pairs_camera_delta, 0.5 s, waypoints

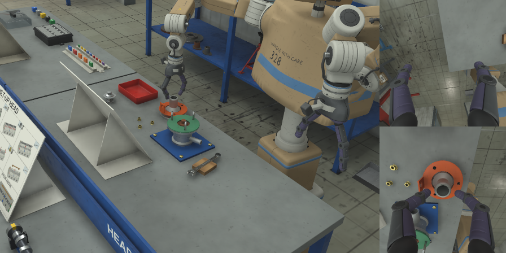R -67 -136 1828, -6 84 54, 78 -29 55, 49, tips 0 -33 145, 0 33 146. L 312 52 1041, -6 84 53, -50 -49 72, 126, tips 0 75 146, 0 -74 147. Base. Camera 961, 6 -84 -53

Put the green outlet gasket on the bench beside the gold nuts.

R: position x=+6 y=-34 z=-36 rotation rx=+0.0 ry=-1.4 rz=-1.0 grip=+77 thumb thumb_x=+0 thumb_y=-41 thumb_z=+1 index index_x=+0 index_y=+41 index_z=+0 | L: position x=+0 y=+0 z=+0 | base forward=+0 left=+0 turn_left=+0.0
